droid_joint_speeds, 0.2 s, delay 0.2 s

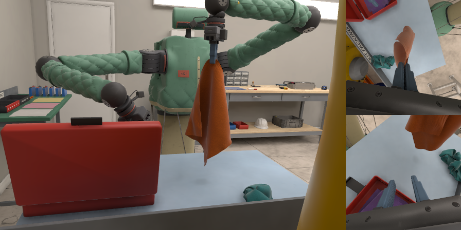R joints 81 67 -89 106 -56 71 70, 688 -317 207, -19 62 -76, 67 65 36, 36. L joints 117 23 -95 104 114 -90 -49, 666 -72 491, 0 1 -100, -78 63 0, 2. Torso joints 756. Base. Camera 1623 -450 504, -95 23 -22, 22 97 4

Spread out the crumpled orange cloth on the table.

[-0.13, 0.05, 0.05, 0.02, 0.37, -0.22, 0.18, 0.67, -0.07, 0.02, 0.08, 0.00, -0.04, -0.03, -0.40, 1.00, 0.000, 0.000, 0.000, 0.00]
